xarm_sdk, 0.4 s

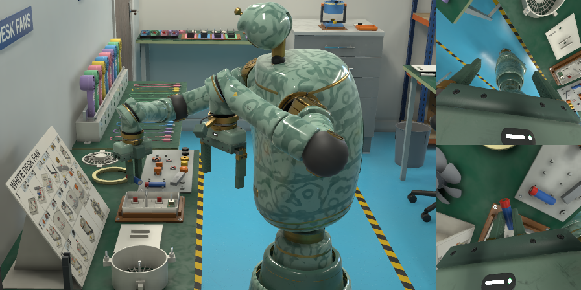R 507 -137 56, -1 0 -100, -87 -50 1, 17. L 319 324 242, 0 -1 -100, 50 -87 1, 110. Base. Camera 577 1683 807, -17 -93 -33, -98 17 1
right.set_servo_cartesian([507.4, -137.5, 56.4, 179.6, 0.2, -59.9])
right.set_gripper_position(128)
left.set_servo_cartesian([319.0, 323.6, 241.6, 179.6, 0.5, 29.9])
left.set_gripper_position(850)
base.move(0.0, 0.0, 0.0)

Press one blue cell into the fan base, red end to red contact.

right.set_servo_cartesian([513.4, -97.3, 60.9, 179.7, 0.4, -76.8])
right.set_gripper_position(0)
left.set_servo_cartesian([318.9, 323.6, 241.7, 179.6, 0.5, 29.9])
base.move(0.0, -0.1, 0.0)
